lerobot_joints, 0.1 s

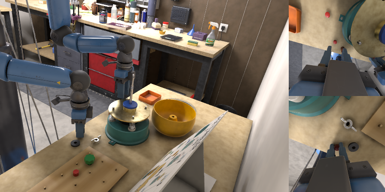R joints -38 8 75 0 -83 0, 392 31 15, 0 0 -100, 62 -78 0, 17. L joints 9 -4 105 1 -99 -1, 419 268 108, 5 -1 -100, 14 -99 2, 36. Torso joints 845. Camera 904 -464 572, -40 79 -47, 85 51 12
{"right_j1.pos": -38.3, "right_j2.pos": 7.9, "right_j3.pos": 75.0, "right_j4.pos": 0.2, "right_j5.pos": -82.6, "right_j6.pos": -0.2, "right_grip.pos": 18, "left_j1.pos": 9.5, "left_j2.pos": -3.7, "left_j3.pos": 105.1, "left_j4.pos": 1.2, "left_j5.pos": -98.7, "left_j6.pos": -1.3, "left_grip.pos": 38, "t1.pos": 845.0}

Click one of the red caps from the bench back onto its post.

{"right_j1.pos": -38.3, "right_j2.pos": 7.8, "right_j3.pos": 75.0, "right_j4.pos": 0.2, "right_j5.pos": -82.7, "right_j6.pos": -0.1, "right_grip.pos": 0, "left_j1.pos": 9.7, "left_j2.pos": -3.0, "left_j3.pos": 98.1, "left_j4.pos": 0.3, "left_j5.pos": -94.5, "left_j6.pos": -0.1, "left_grip.pos": 38, "t1.pos": 845.0}
